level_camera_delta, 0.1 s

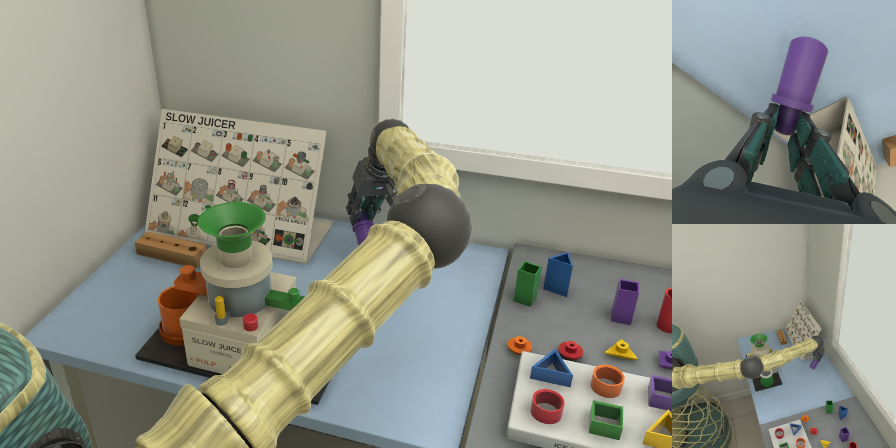R 44 818 1369, -26 91 33, -93 -14 -33, 24. Base. Camera 926, -1 53 85, 100 1 0

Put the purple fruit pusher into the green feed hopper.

R495497495508483503492
